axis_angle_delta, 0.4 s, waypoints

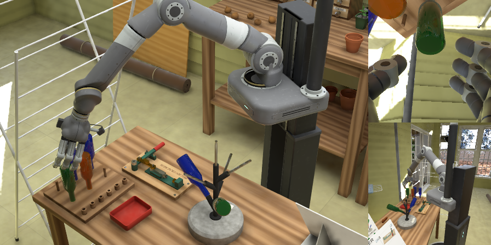R 798 -84 226, 42 -6 -91, 19 98 2, 62, tips 0 -43 176, 30 41 178, 0 42 178, -30 42 178. Base. Camera 925 1433 1388, -30 -76 -58, -92 38 -3

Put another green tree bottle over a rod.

position: 0.0 0.1 -3.7; rotation: -0.02 -0.02 1.00 0.5; gripper: 6.0; thumb: 0.0 0.2 0.0; index: 0.0 -0.2 0.0; middle: 0.0 -0.3 0.0; ring: 0.0 -0.2 0.0
base: 0.0 0.0 0.0
